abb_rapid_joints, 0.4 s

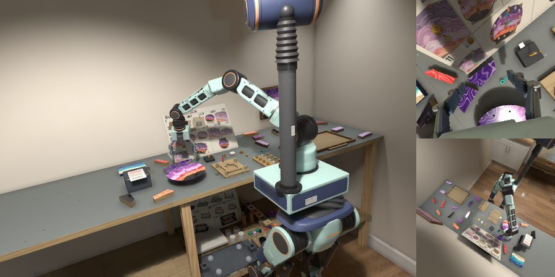R joints -14 57 28 68 -42 55 76, 645 285 62, 24 -7 -97, -41 -91 -4, 112. Torso joints 363. Base. Camera -759 670 648, 88 -34 -33, -39 -91 -11
MoveAbsJ [-14.0,56.5,28.2,67.9,-41.9,55.3,76.3], vmax, fine, tool0;
g_MoveTo 111.9;
Set_torso [363.5];
Set_base [0.0,0.0,0.0];

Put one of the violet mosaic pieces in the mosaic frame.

MoveAbsJ [-14.4,59.5,28.4,63.0,-42.0,56.3,72.2], vmax, fine, tool0;
Set_base [0.0,0.1,0.0];
